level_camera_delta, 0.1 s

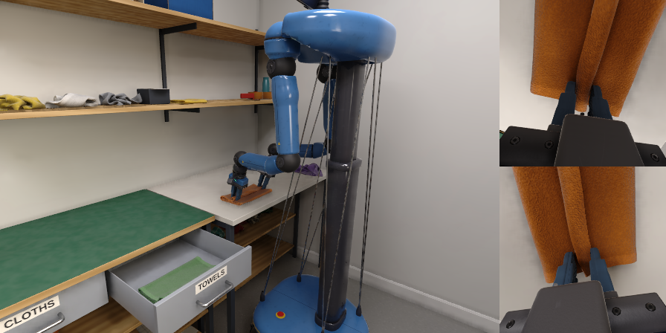R 74 549 1654, -30 95 1, -77 -25 58, 22. L -70 548 1477, -14 96 24, 78 26 -58, 22. Base. Camera 1383, 0 25 97, 100 -1 0

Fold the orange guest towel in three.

R500500500500500500501 L500500500 B500500500
